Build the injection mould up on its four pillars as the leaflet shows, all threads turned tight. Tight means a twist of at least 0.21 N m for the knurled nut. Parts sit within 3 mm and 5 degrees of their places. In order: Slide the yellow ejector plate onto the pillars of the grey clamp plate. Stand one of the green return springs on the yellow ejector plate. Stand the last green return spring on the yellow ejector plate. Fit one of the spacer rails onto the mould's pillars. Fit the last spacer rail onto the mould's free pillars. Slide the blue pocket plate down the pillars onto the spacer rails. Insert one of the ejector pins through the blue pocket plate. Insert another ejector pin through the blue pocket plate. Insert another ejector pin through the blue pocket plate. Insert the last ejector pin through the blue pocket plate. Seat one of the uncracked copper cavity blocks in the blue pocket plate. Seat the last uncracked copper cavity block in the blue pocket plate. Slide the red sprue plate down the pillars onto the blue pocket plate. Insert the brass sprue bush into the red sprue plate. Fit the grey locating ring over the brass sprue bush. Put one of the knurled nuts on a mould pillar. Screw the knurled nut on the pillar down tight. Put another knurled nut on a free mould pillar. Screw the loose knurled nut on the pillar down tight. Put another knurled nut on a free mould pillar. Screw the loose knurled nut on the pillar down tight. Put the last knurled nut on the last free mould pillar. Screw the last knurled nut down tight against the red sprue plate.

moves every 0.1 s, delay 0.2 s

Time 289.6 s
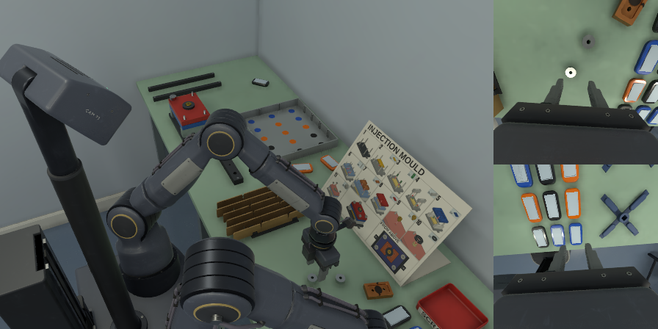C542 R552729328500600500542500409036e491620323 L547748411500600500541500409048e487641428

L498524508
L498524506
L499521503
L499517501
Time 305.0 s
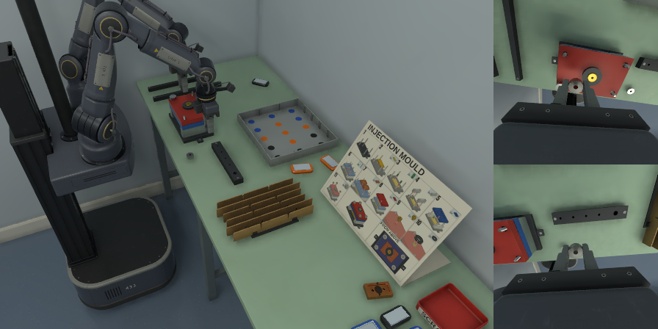C542 R466727544500600500542500409025e403623531 L435727609500600500552500415027e370627626

R518492459 L503498467500461500500
R516495464 L503497463500457500500
R513499472 L503497462500454500500
R507506484 L503497465500457500500
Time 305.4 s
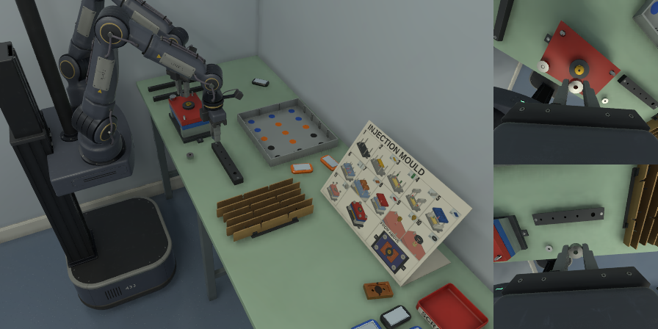C542 R473724528500600500542500409025e407623525 L437726596500600500587500450027e372626617

R502511493 L503498469500462500500
R499508499 L502500476500470499500
R499503500 L500504481500476499500
L500509489499486500500
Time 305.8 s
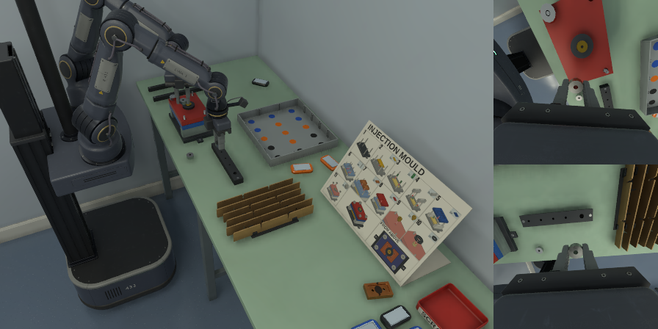C542 R476728521500600500542500409025e411625524 L438725582499600500600500506027e373627604

L499513496499494500500
L499510500
hold
hold
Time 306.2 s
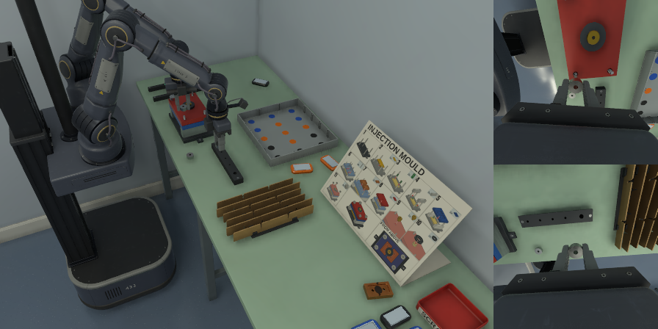C542 R476728521500600500542500409025e411625524 L438730578500600500597500524027e375629598

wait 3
R498498501
L498498501
hold
L499499501
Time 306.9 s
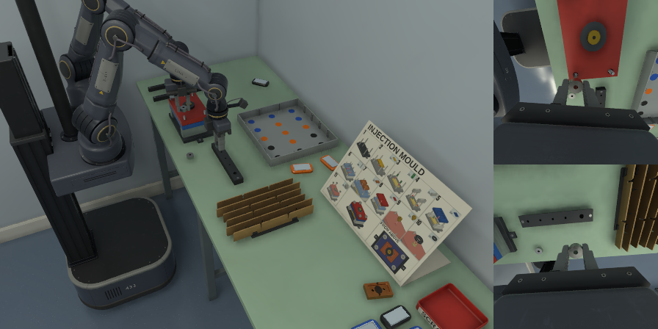C542 R476728521500600500542500409025e411625524 L438730578500600500597500524027e375629598

hold
hold
hold
hold
hold
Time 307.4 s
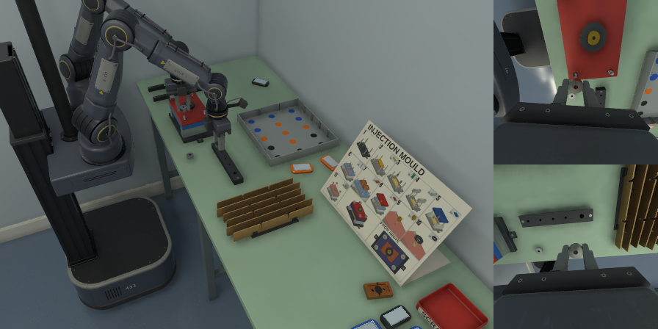C542 R476728521500600500542500409025e411625524 L438730578500600500597500524027e375629598

hold
L498505501
L497510501
L497512501501499500500
L498511501
L499511501500500500500
L499509501
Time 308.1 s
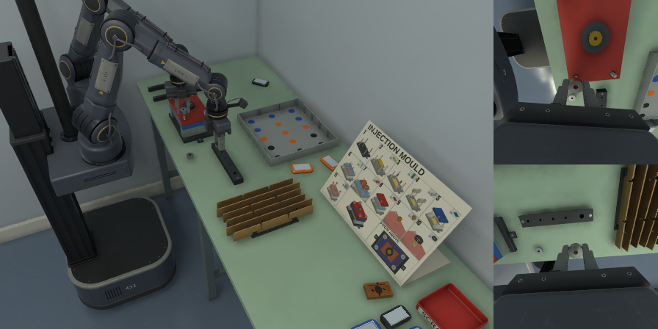C542 R476728521500600500542500409025e411625524 L438733579500600500597500524027e376630597

L498505501
hold
hold
hold
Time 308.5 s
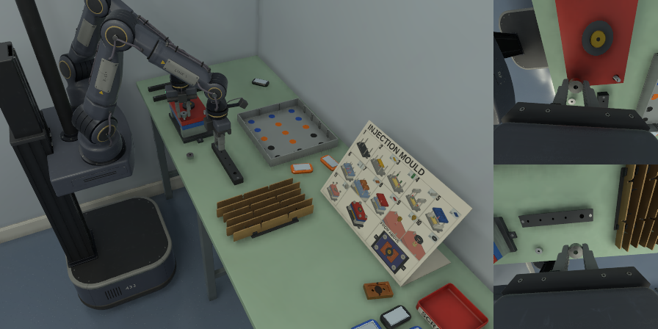C542 R476728521500600500542500409025e411625524 L438737579500600500597500524027e378631596

L499502500
L499505500
hold
L498501501500504500500
L498500501500524500500
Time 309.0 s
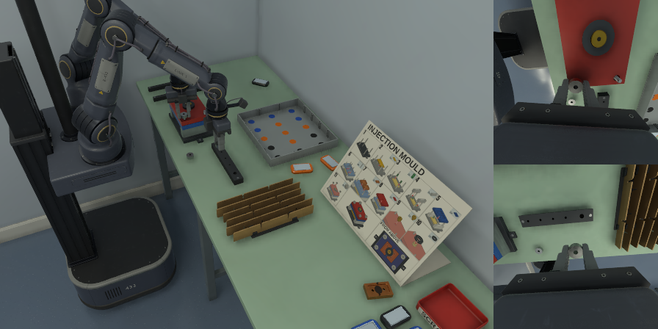C542 R476728521500600500542500409025e411625524 L438738579500600500597500524027e378632596

L498500501500546500500
L498500501500557500500
L498500501500558500500
L498500501500558500500
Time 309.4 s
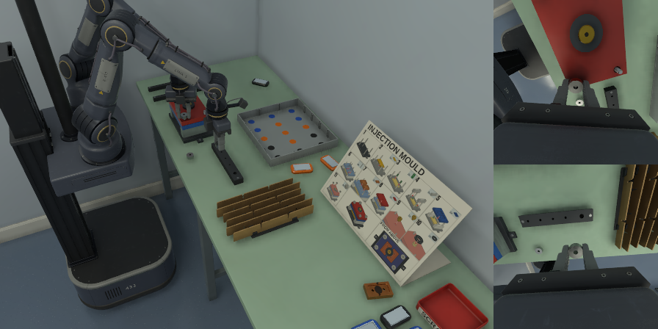C542 R476728521500600500542500409025e411625524 L438739579500600500600500491027e380632600

L498500501500559500500
L498500501500559500500
L498500501500559500500
L498500501500560500500
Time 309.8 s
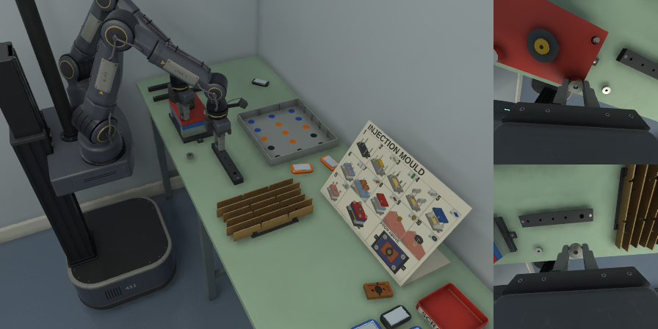C542 R476728521500600500542500409025e411625524 L438739579500600500559500419027e383633608

L498500502500559500500
L498500502500560500500
L498500502500560500500
L498500502500560500500
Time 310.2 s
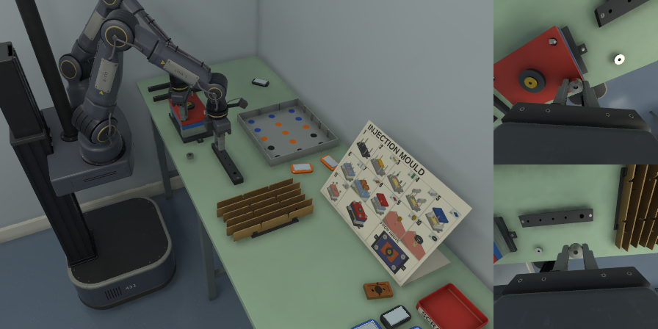C542 R476728521500600500542500409025e411625524 L438739579500600500478500403027e386635617

L498500502500560500500
L498500502500559500500
L498500502500559500500
L499500502500558500500
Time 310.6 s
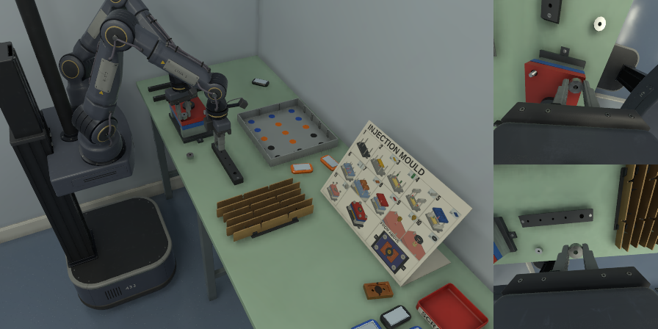C542 R476728521500600500542500409025e411625524 L438739579500600500411500454027e389639624

L499500502501560500500e510515518
L499500502500560500500
L499500502500558500500
L499500502500558500500
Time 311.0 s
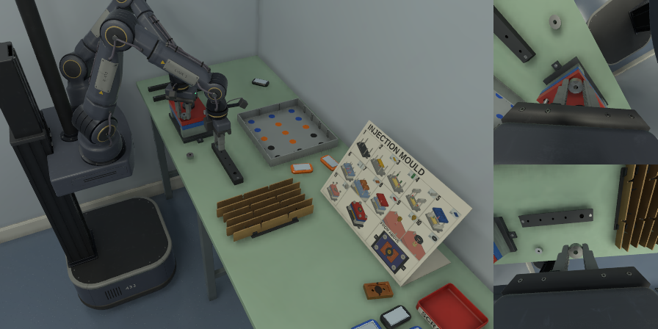C542 R476728521500600500542500409025e411625524 L438739579500600500407500537027e392644631

L499500502500560500500
L499500502500560500500
L499500502500557500500
L499500502500536500500
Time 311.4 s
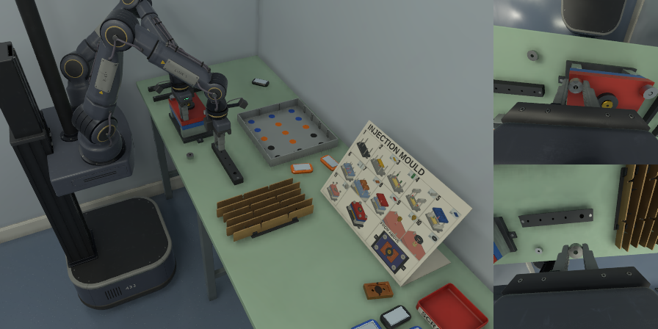C542 R476728521500600500542500409025e411625524 L438739579500600500466500594027e395649637

hold
hold
hold
L499500502500500500510
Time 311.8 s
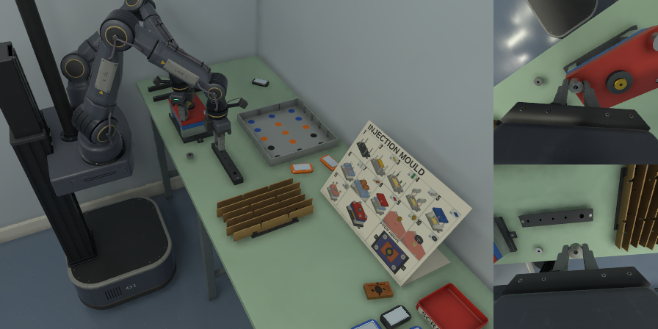C542 R476728521500600500542500409025e411625524 L438739579500600500520500598027e397653640

hold
hold
hold
hold
hold
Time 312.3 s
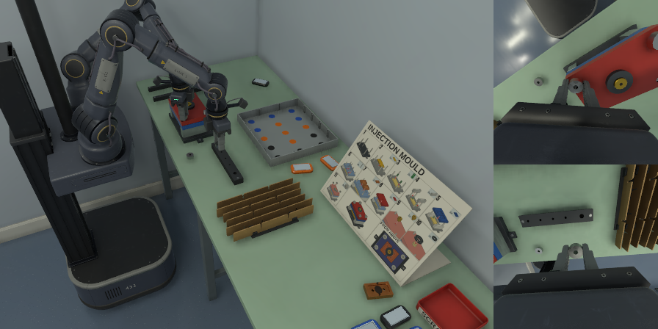C542 R476728521500600500542500409025e411625524 L438739579500600500521500598027e397653640

L498499499500486500500
L498499499500464500500
L498499499500449499500
L498499499500442499500e494488489
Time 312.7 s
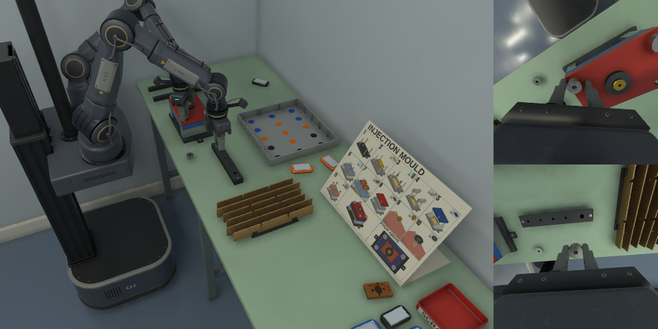C542 R476728522500600500542500409025e411625524 L438739579500600500513500599037e397652640

L499499500500442500500
R499499501 L499499500500442500500
L499499500500442500500
L499499500500441500500
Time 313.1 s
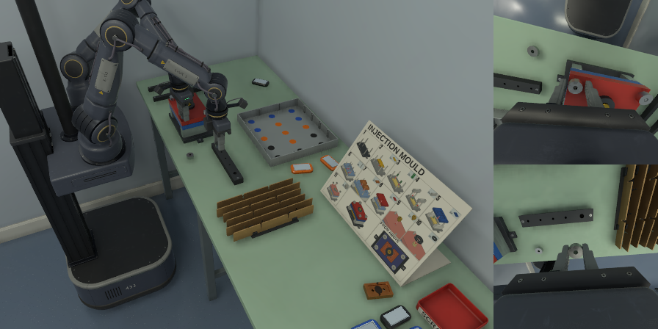C542 R476728521500600500542500409025e411625524 L438739579500600500439500579037e394647635

L499499501500441500500
L499499500500442500500
L498500500500441500500
L499499500500442500500
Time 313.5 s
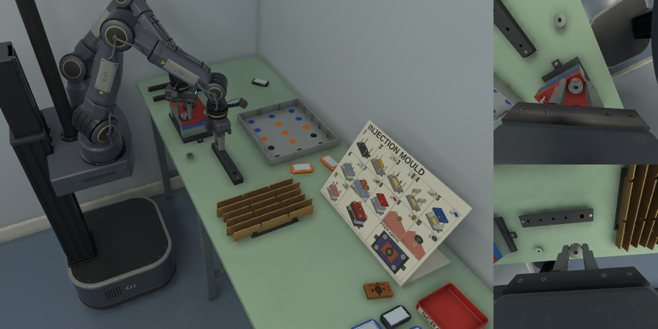C542 R476728522500600500542500409025e411625524 L438739579500600500400500507037e391642629

L499499501500442500500
L499499501500442500500
L499499500500441500500
L499499500500442500500
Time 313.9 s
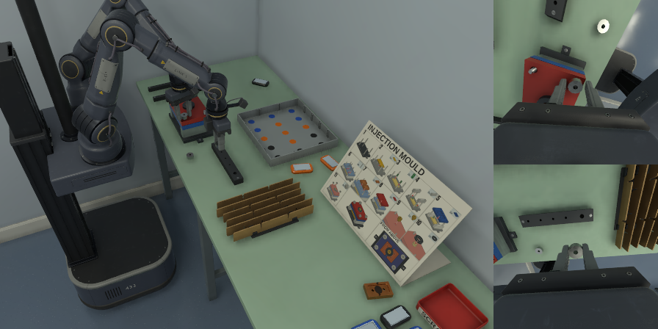C542 R476728522500600500542500409025e411625524 L438739579500600500429500430037e388637622

L499499500500443500500
L499500500500442500500
L499500500500441500500
L498500501500442500500
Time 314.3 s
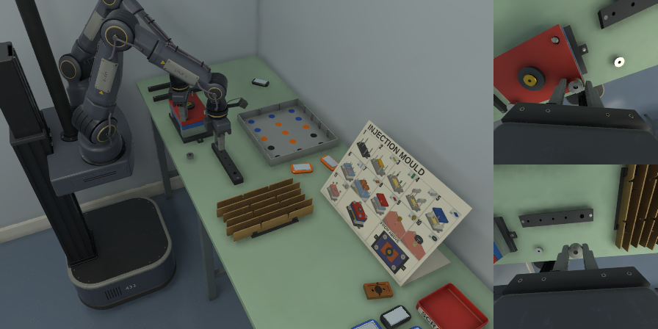C542 R476728522500600500542500409025e411625524 L438739579500600500504500400037e385634614

L498499501500442500500e495497483
L499499500500441500500
L499499500500442500500
L499499500500442500500
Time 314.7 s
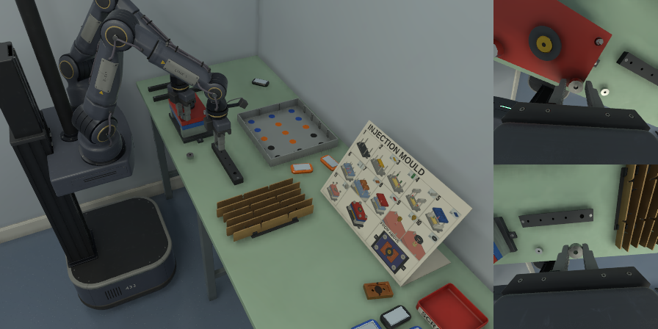C542 R476728521500600500542500409025e411625524 L438739579500600500578500438037e382632606

L498499501500441500500
L499500501500442500500
L499500500500454500463
L499499500500477500500
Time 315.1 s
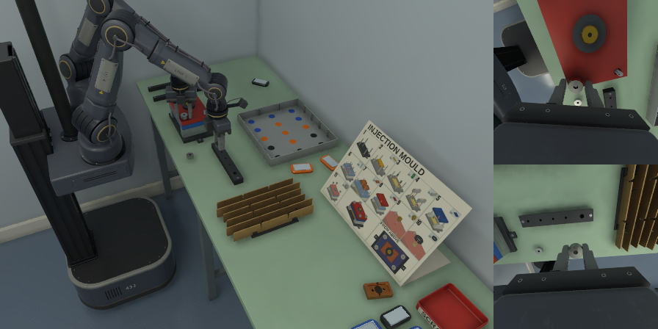C542 R476728521500600500542500409025e411625524 L438739579500600500599500517037e379632597

hold
hold
hold
hold
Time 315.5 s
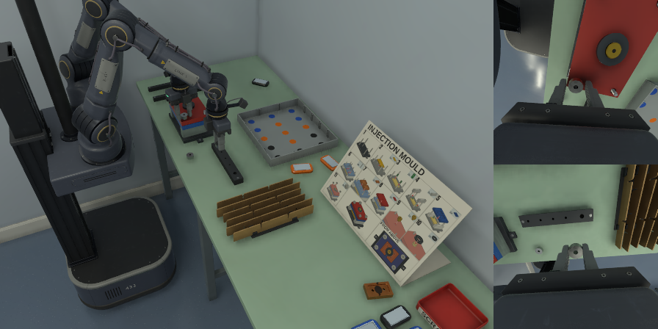C542 R476728522500600500542500409025e411625524 L438739579500600500583500556031e378632592

L498500500500513499500
L498500500500535499500
L498500500500552500500
L498500500500558500500
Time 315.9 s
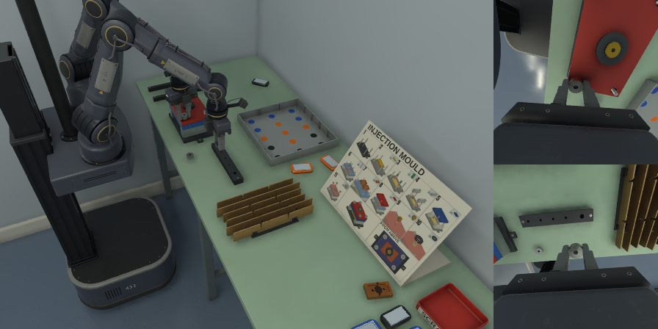C542 R476728521500600500542500409025e411625524 L438739579500600500586500550027e378632593

L498500500500559500500
L498500500500559500500
L498500500500557500500
L499500500500559500500
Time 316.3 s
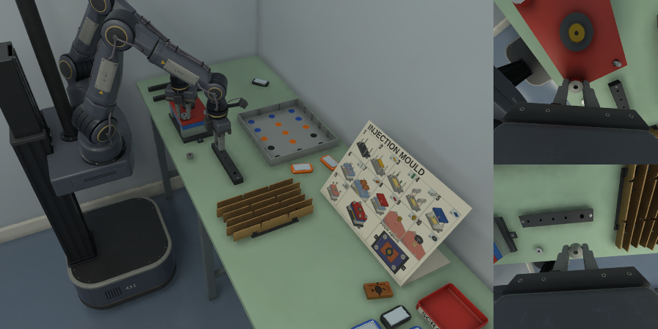C542 R476728522500600500542500409025e411625524 L438739579500600500596500474027e380632601

L499500500500558500500
L499500500500558500500
L499500500500559500500
L499500500500559500500
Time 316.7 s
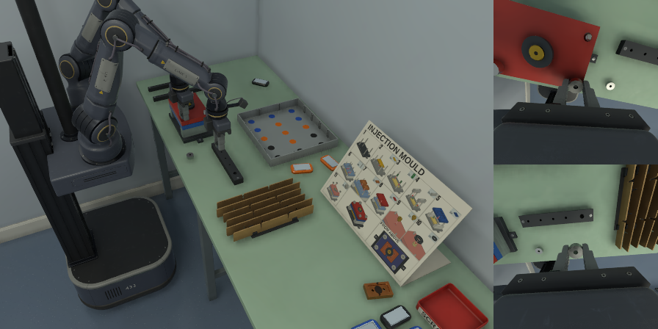C542 R476728522500600500542500409025e411625524 L438739579500600501546500411027e383633610

L499500500500558500500e509509522
L499500500500558500500
L499500500500558500500
L499500500500559500500
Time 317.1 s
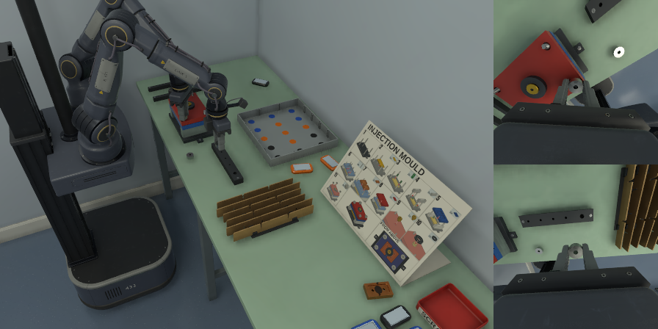C542 R476728522500600500542500409025e411625524 L438739579500600500462500407027e387636618

L498500500500559500500
L498500500500558500500
L498500500500559500500
L498500500500558500500
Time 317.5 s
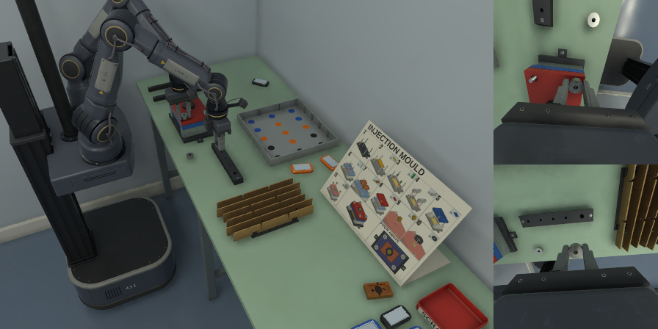C542 R476728522500600500542500409025e411625524 L438739579500600500406500466027e390640626

L498500500500558500500
L498500500500558500500
L498500500500560500500
L498500500500559501500
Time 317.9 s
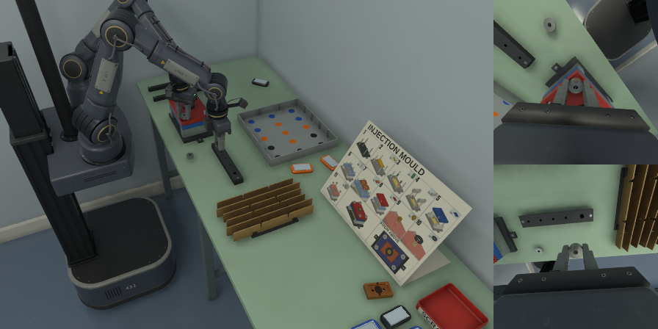C542 R476728522500600500542500409025e411625524 L438739579500600500412500547027e393644632

L498500500500559501500
L498500501500558500500e508518515
L498500501500546500500
L498500501500523500500
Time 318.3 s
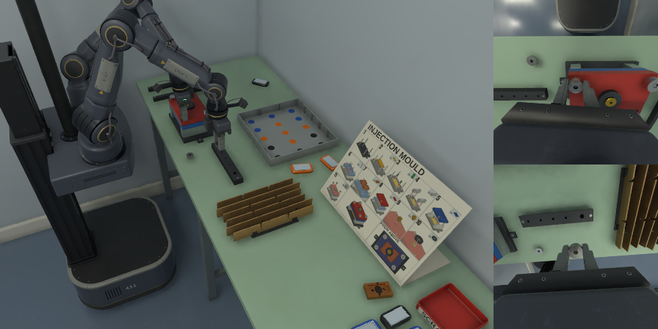C542 R476728522500600500542500409025e411625524 L438739579500600501478500597027e396650637

hold
hold
L498500501500499501510
hold
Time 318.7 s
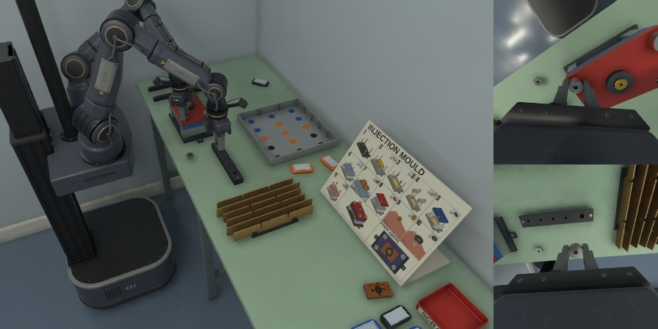C542 R476728521500600500542500409025e411625524 L438739579501600500520500598027e397654640

L498500501500500500500
hold
L499499500500496500500
L499499500500476500500
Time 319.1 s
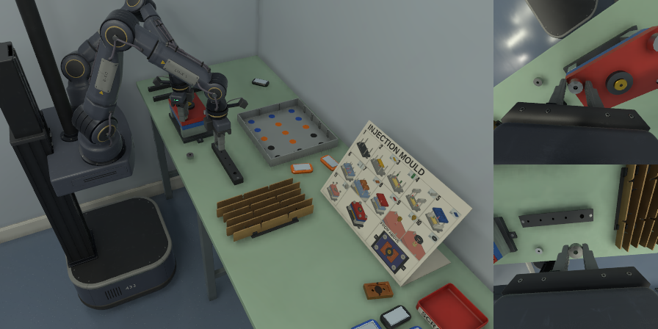C542 R476728522500600500542500409025e411625524 L438739579500600500520500598037e397654640

L499499500500455500500
L499499500500444500500
L499499500500441500500
L499499500500440500500
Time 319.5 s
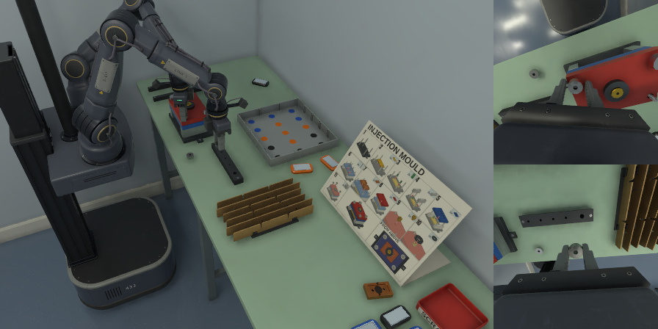C542 R476728522500600500542500409025e411625524 L438739579500600500488500599037e396651638

L499499500500441500500
L499499500500442500500
L499499500500441500500
L499499500501442500500
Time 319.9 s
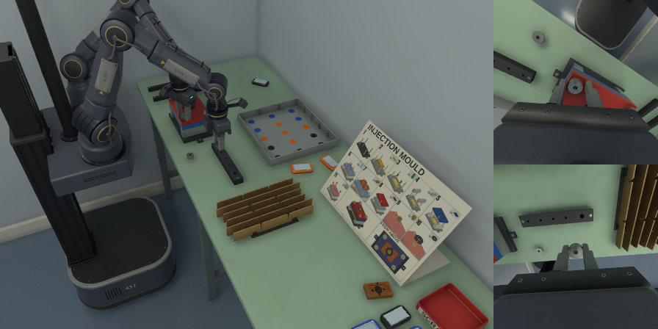C542 R476728522500600500542500409025e411625524 L438739579500600500417500556037e393645633

L499499501501442500500e495491486
L499499500500442500500
L498500501500441500500
L498500500500441500500
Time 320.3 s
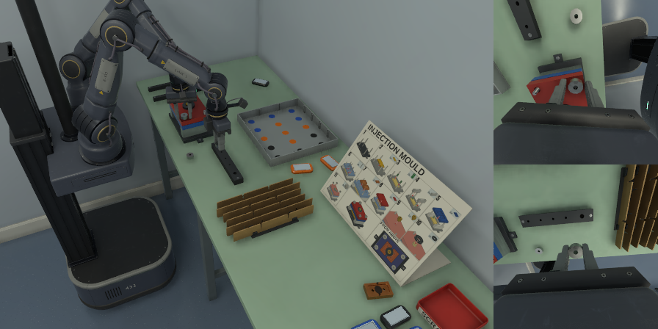C542 R476728521500600500542500409025e411625524 L438739579500600501403500476037e390640626

L499499500500442500500
L499499500500442500500
L499499501500442500500
L499499501501441500500
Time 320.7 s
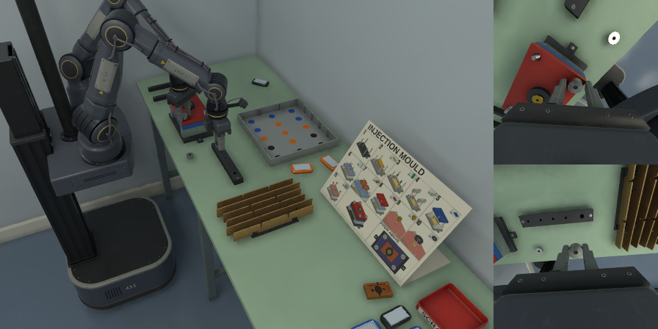C542 R476728522500600500542500409025e411625524 L438739579500600500454500411037e387637619

L499499500501442500500
L499500500500442500500
L499500500500442499500
L498499500500442499500
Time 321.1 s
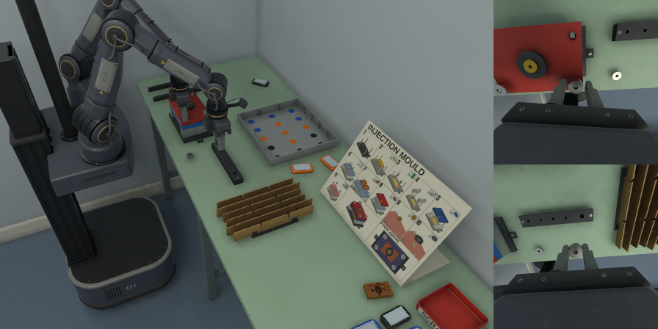C542 R476728522500600500542500409025e411625524 L438739579500600501537501407037e384634611

L498499500500442500500
L499499501500442500500
L499500501500441500500
L499499500500442500500
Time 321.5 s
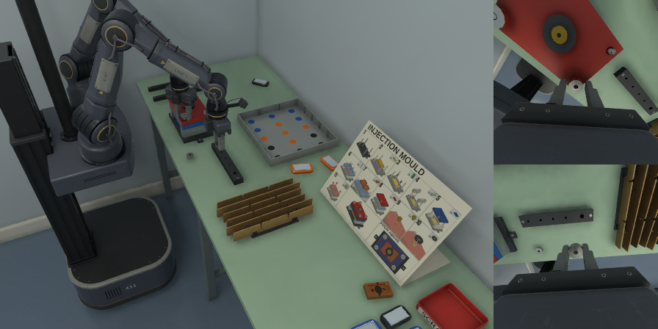C542 R476728521500600500542500409025e411625524 L438739579500600500594500465037e381632602

L499500500500446500463
L499499500500465500500e497501490
hold
hold
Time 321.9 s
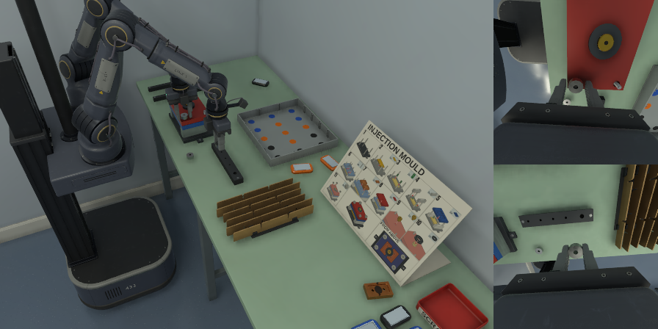C542 R476728521500600500542500409025e411625524 L438739579500600500589500545037e378632593

hold
hold
L498499501500504500500
L498500501500523500500
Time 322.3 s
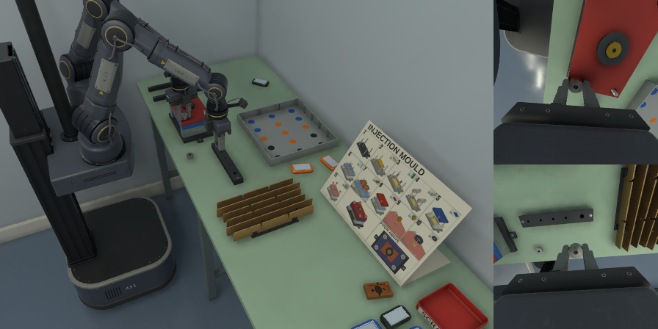C542 R476728522500600500542500409025e411625524 L438739579500600500583500556027e378632593

L498500501500545500500
L498500501500557500500
L498500501500558500500
L498500501500559500500
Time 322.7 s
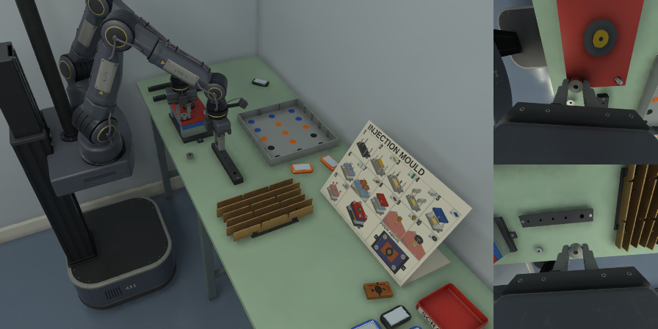C542 R476728521500600500542500409025e411625524 L438739579500600500599500517027e379632596

L499500501500558500500
L499500501500558500500
L499500501499559500500
L499500501499558500500
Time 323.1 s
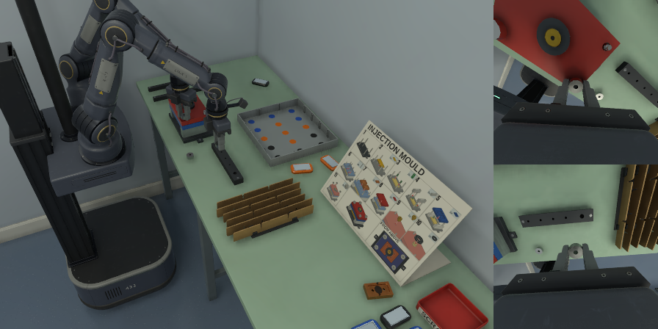C542 R476728522500600500542500409025e411625524 L438739579500600501577501437027e382633605

L499500501500559500500
L499500501500559500500
L499500500500559500500
L499500500499558500500
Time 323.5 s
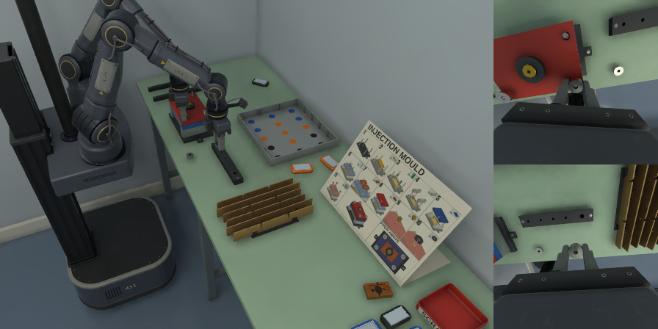C542 R476728522500600500542500409025e411625524 L438739579500600501504501400027e385634613

L499500500499557500500
L499500500499558500500
L499499500500558500500
L499499500500557500500
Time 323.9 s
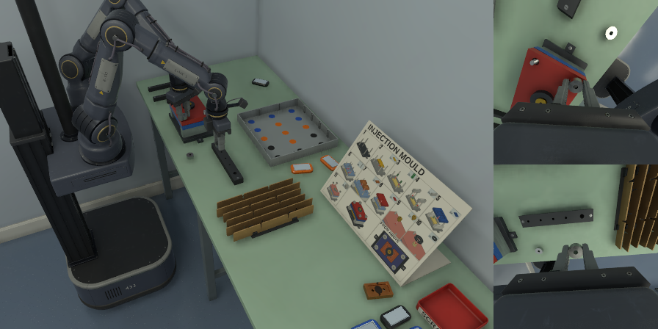C542 R476728522500600500542500409025e411625524 L438739579500600501428500431026e388637621

L499499500500559500500
L499499500499560500500e509514519
L498500500499559500500
L498500500500558500500
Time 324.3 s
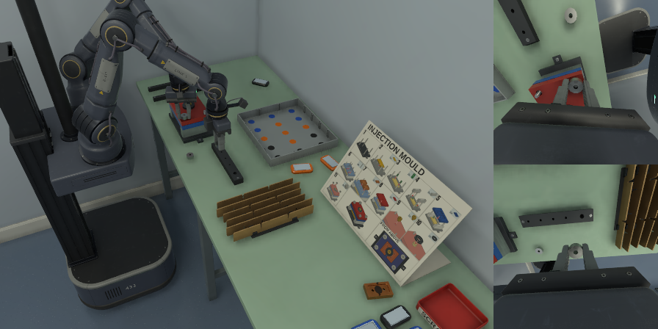C542 R476728522500600500542500409025e411625524 L438740579500600501400500508026e391641628

L498500500500558500500
L498500500500558500500
L498500500500558501500
L498500500500559501500
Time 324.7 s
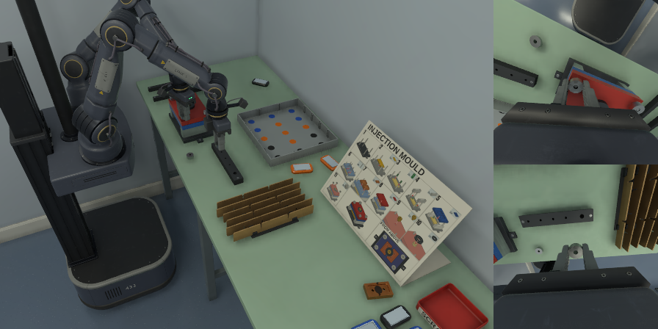C542 R476728522500600500542500409025e411625524 L438740579500600500440500580026e394647634

L497500500500554500500e508516513
L497499501500535500500
hold
L497499501500502501500
